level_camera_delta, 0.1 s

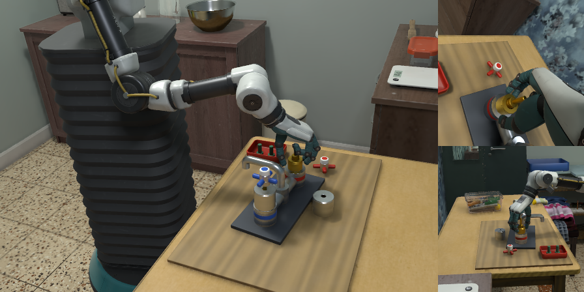R 150 593 940, 0 100 -2, 99 1 15, 42, tips 15 18 125, 24 76 126, 6 75 125, -10 40 66, -21 39 60. Base. Camera 682, -3 50 87, 100 7 0

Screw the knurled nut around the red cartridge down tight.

R500501500501453500499t500500500i500500500m500501500r500500499l500500500 B500500500
